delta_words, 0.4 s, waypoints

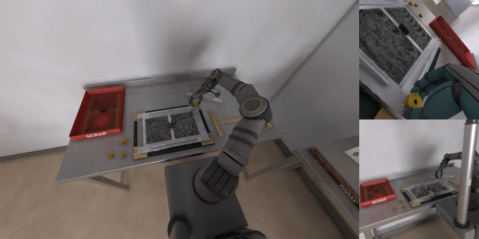R 103 579 540, 0 100 0, -99 0 -17, 21, tips 13 22 104, 20 55 105, 5 55 105. Base. Head -12 54. Camera 629, 0 81 58, 100 0 0

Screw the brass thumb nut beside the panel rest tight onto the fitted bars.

R left 2 down 6 near 2 tipaway 0 close 15t500509498i500497499m500494498 B500500500 E499500
